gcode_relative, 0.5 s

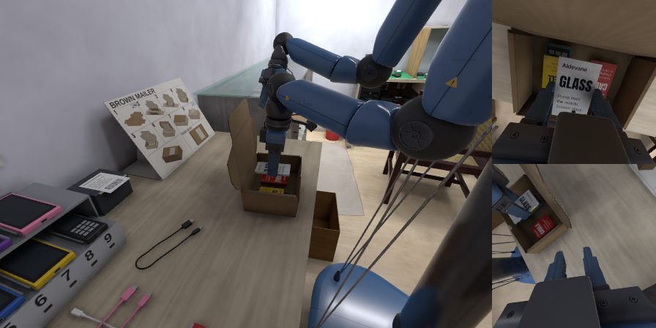R 512 -222 1028, 11 54 -84, 94 -32 -9, 30. L 416 4 915, 5 2 -100, 16 -99 -1, 58. Base. Camera 266 567 1266, 34 -79 -51, -93 -37 -3

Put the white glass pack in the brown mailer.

T1 G91 G1 X13.7 Y31.0 Z-0.9 A2.2 B0.1 C8.5 S30.2
T2 G91 G1 X8.7 Y-49.1 Z-54.9 A0.0 B0.0 C0.0 S52.3
